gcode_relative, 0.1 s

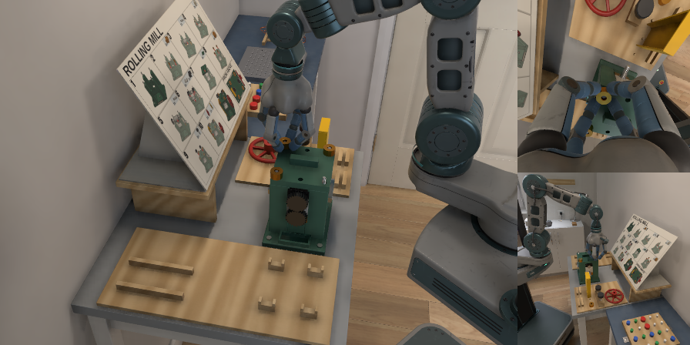R 496 198 174, 0 0 -100, -96 -26 0, 22, tips 0 -19 157, 20 0 157, 0 21 157, -21 0 157. Base. Camera -187 835 849, 60 -49 -63, -63 -77 0

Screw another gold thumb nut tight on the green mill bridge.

G91 G1 X0.3 Y0.1 Z-0.5 A0.0 B0.0 C-12.0 S6.8
